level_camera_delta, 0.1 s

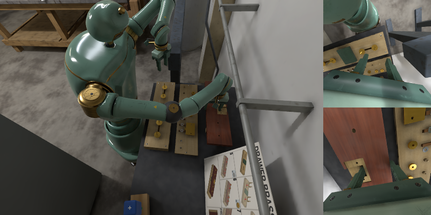R 252 743 507, -1 100 0, -99 -1 13, 69. L -29 594 716, 0 100 0, 62 0 79, 50. Base. Camera 811, -5 82 57, 100 6 0

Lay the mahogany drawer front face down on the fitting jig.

R474468501500500499486 L499500500500500500500 B500500500
